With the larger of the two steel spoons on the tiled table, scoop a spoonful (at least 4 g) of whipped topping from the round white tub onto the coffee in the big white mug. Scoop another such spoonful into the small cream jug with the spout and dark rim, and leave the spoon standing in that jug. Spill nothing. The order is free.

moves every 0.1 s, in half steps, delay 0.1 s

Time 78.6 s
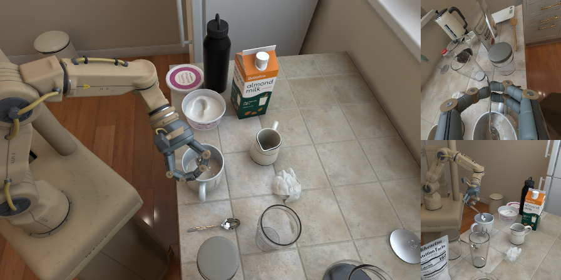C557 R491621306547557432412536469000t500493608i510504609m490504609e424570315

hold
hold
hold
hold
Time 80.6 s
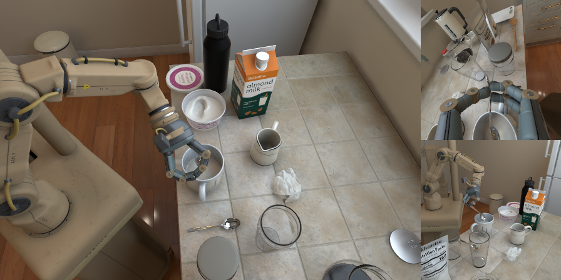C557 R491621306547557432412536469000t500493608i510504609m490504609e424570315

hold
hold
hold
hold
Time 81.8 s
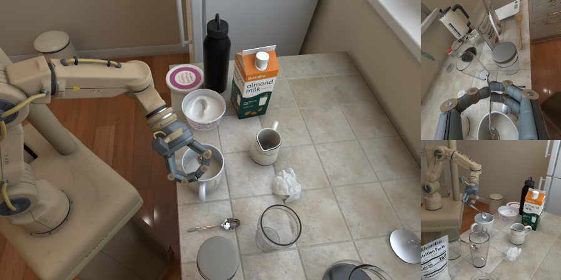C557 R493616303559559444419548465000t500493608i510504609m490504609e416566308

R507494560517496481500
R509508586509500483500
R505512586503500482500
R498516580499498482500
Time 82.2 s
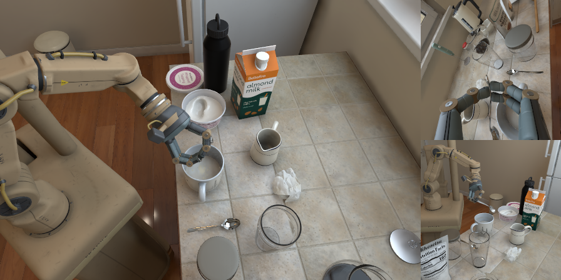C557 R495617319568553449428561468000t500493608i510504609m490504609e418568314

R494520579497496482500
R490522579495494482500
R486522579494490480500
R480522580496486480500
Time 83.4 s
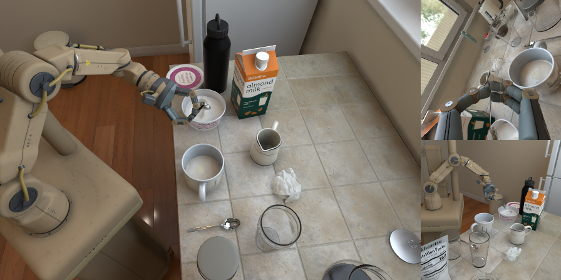C557 R490624348583534455447573457000t500493608i510504609m490504609e419579333

hold
hold
hold
R502504498498498500500
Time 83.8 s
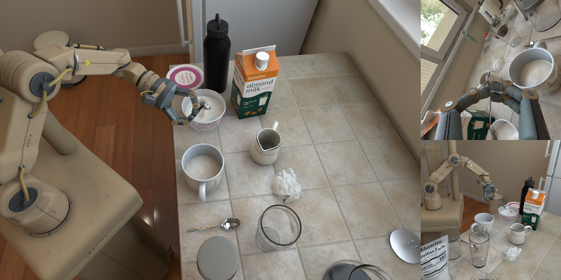C557 R490624348583534455447573457000t500493608i510504609m490504609e419579332

R506534504492494499500
R511562507486492495500
R511568509491490493500
R507560510503490490500
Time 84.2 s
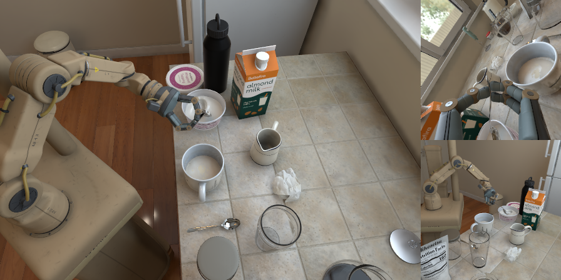C557 R492635350586528457452572449000t500493608i510504609m490504609e422585338

R503548508511492489500
R503542508517494491500
R502540506523496492500
R502538506528498494500
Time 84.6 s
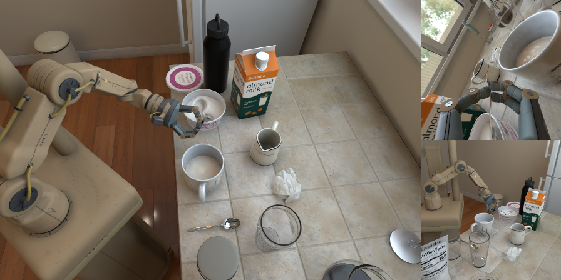C557 R492645353590525464460581456000t500493608i510504609m490504609e424591341

R503530510524500496500
R505520514518500497500
R505512518512500497500m500487491
R505508516510498497500
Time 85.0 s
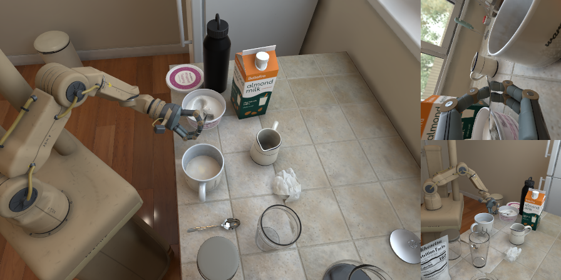C557 R493650356591527468463587468000t500493608i510504609m490504609e424594343

R502508504518498497500
R499504492528500496500
R493490485532502498500
R488472481530504500500
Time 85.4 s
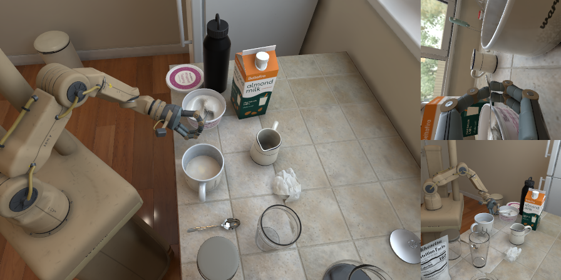C557 R493650356592530473465592484000t500493608i510504609m490505609e424592341

R486448477524504502500
R488436477518502505500
R493456483
R497484492
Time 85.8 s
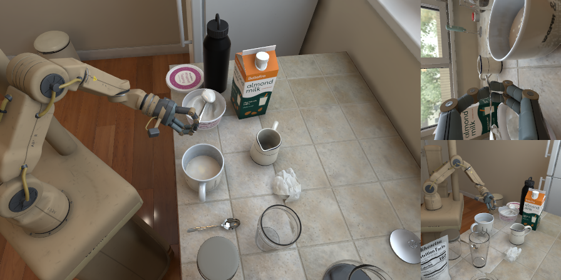C557 R490640352591535476463593497000t500493608i510504609m490505609e421580334

hold
hold
hold
hold
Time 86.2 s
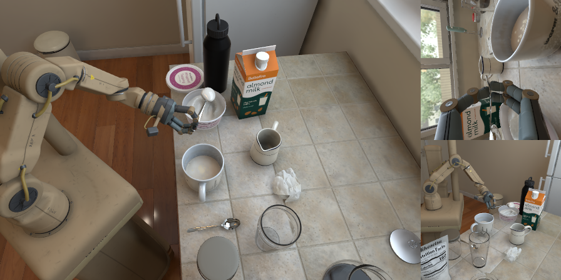C557 R490639353590535476463593497000t500493608i510504609m490505609e421580334

R500500496502500500500
hold
hold
hold
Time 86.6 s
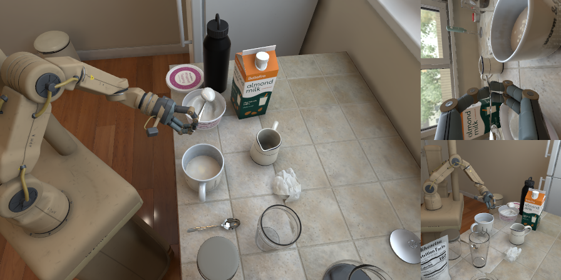C557 R490639352591535476463593497000t500493608i510504609m490505609e421580334

hold
hold
hold
hold
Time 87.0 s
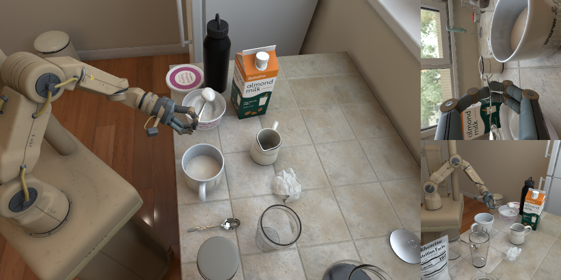C557 R490639352591535476463593497000t500493608i510504609m490505609e421580334

hold
hold
Rt500516485i500488493m500486491
hold
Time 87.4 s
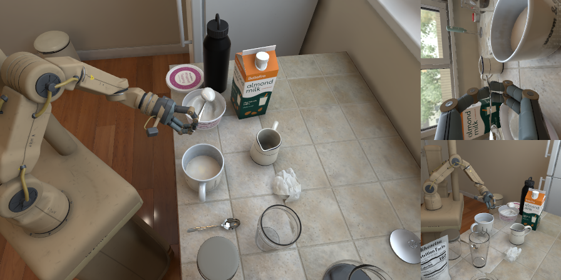C557 R490639352591535476463593497000t500493608i510504609m490505609e421580334

hold
hold
hold
hold
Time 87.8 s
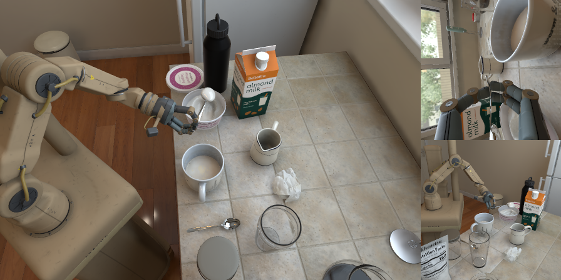C557 R490639352591535476463593497000t500493608i510504609m490505609e421580334

hold
hold
R502498496
R509490491500500500500
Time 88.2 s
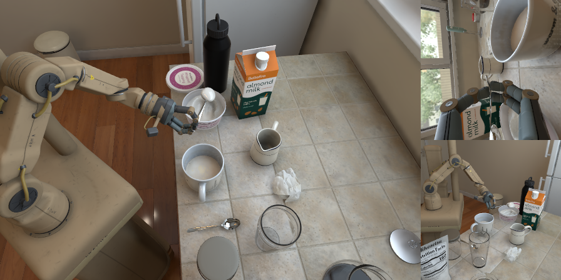C557 R490639352591535476463593497000t500493608i510504609m490505609e421580334

R517480485498498500500
R530468476494496500500
R542458467494494502500
R555452456492494501500
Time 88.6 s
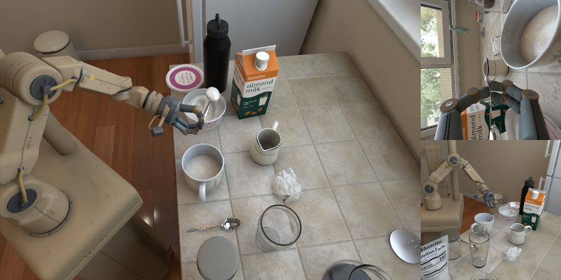C557 R497633348591536477462592493000t500493608i510504609m490505609e422577328

R566452447492494499500
R576460440492494499500
R581468437492494499500
R588478439490496499500
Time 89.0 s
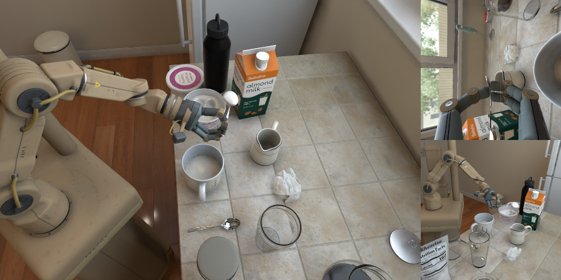C557 R513624336592534479463592485000t500493608i510504609m490505609e427574320

R590488439490494501500
R588498439488492501500
R580502440486492499500
R564506449486492499500
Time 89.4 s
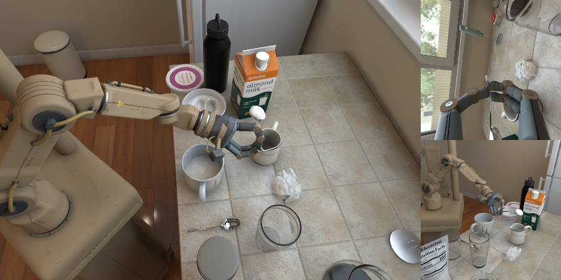C557 R532623323592533481463589475000t500493608i510504609m490505609e436579314

R549506460488492501500
R532504471490494501500
R519498484490496499500
R508476503470498500500
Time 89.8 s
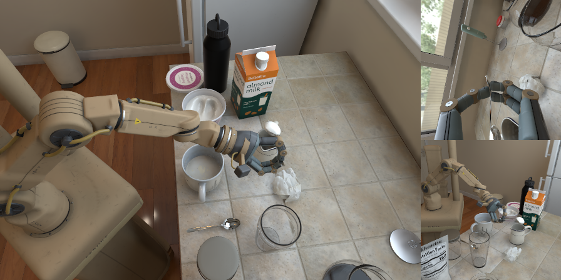C557 R540624317593532482464586465000t500493608i510504609m490505609e441582312

R504456524448498502500
R503454536440498505500
R503460536444498506500
R502478522466498505500
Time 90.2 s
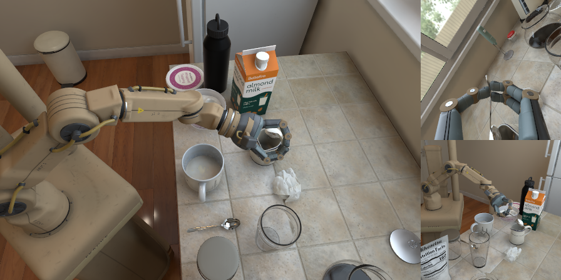C557 R541614324592526472462564434000t500493608i510504609m490505609e441586317

R500492506488500501500
hold
hold
hold
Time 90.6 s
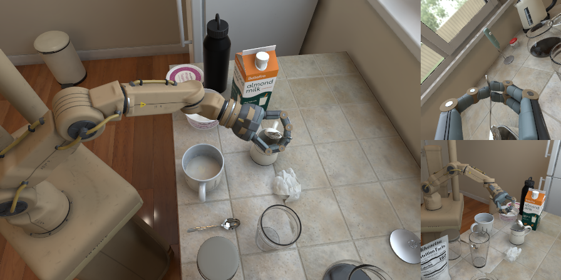C557 R541613325592525470462560430000t500493608i510504609m490505609e442587318

hold
hold
hold
hold
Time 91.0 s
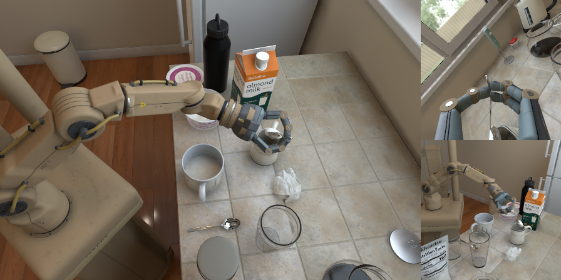C557 R541613325592524470462561430000t500493608i510504609m490505609e442587318

hold
hold
hold
hold
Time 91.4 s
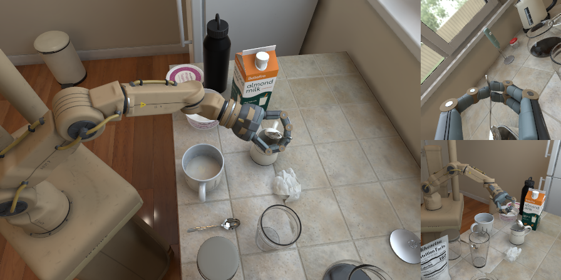C557 R541613325592524470462561430000t500493608i510504609m490505609e442587318

hold
hold
hold
R498500498498500500500
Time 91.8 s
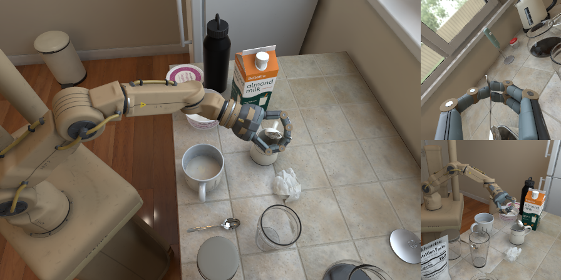C557 R541613325592524470462561430000t500493608i510504609m490505609e442587318

R499506510486498503500
R500516524476496506500
R506534528479496508500
R514550523487496509500
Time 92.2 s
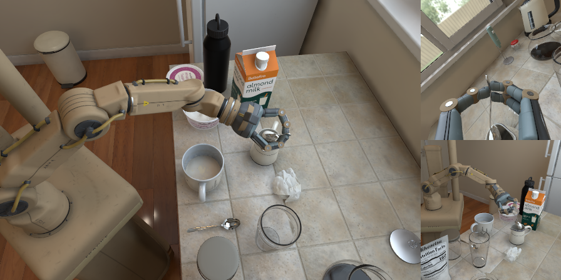C557 R541617330592524469461549422000t500493608i510504609m490505609e443591322

R517558515495492512500
R519558507499490516500
R518554499503492516500
R517546493505492514500
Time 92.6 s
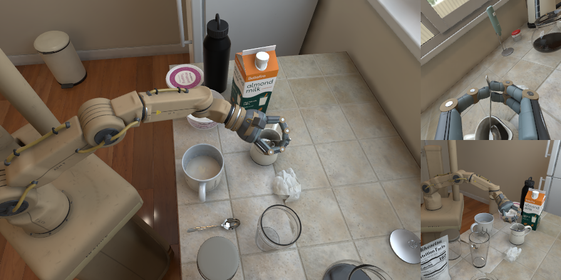C557 R546630332591533474460543419000t500493608i510504609m490505609e448600322

R510526493503494508500
R502508496
Ri500488491m500486490
hold
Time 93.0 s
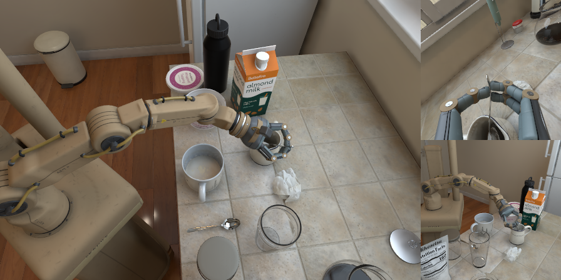C557 R547634332590536476461543418000t500493608i510504609m490504609e449602322

hold
hold
R500500494
R497500492500500502500
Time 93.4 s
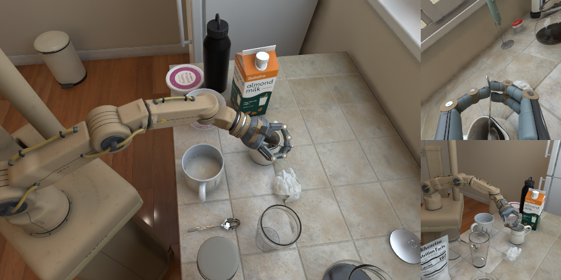C557 R547634332590536476461543419000t500493608i510504609m490504609e449602322

R498500494
hold
hold
hold
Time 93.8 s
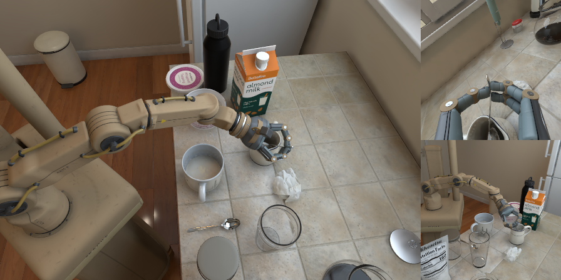C557 R547634331590537476461543419000t500493608i510504609m490504609e449602321

hold
hold
hold
hold
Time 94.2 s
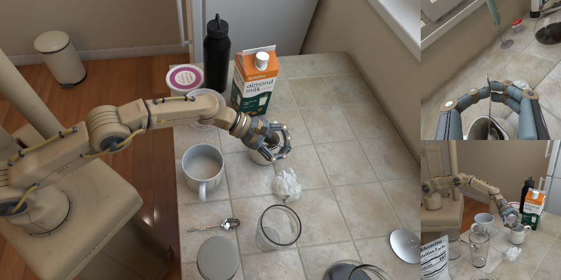C557 R547634331590537476461543419000t500493608i510504609m490504609e449602321

hold
hold
hold
hold
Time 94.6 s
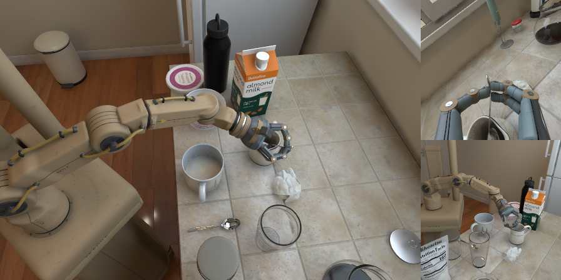C557 R547634331590537476461543419000t500493608i510504609m490504609e449602321

hold
hold
hold
hold
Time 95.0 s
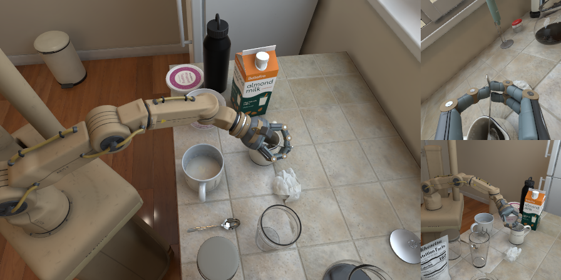C557 R547634331590537476461543419000t500493608i510504609m490504609e449602321

hold
hold
hold
hold
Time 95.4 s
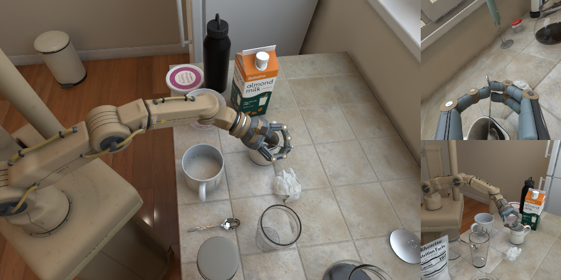C557 R547634331590537476461543419000t500493608i510504609m490504609e449602321

hold
hold
hold
hold
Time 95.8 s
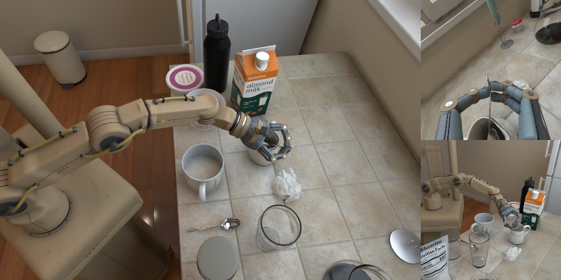C557 R547634331590537476461543419000t500493608i510504609m490504609e449602321

hold
hold
Rt500515487m500487491
Rt500508494i500494496m500493496
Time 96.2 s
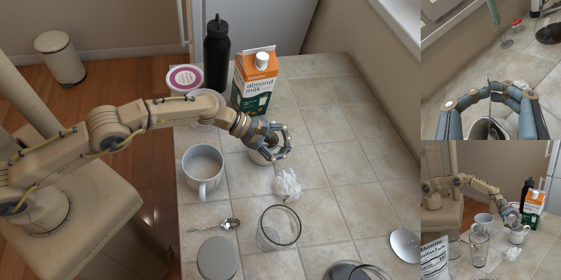C557 R547634331590537476461543419000t500493608i510504609m490504609e449602321

Rt500499500i500499500m500499500
Ri500501500m500501500
Rt500498500i500502500m500502500
Ri500503500m500503500
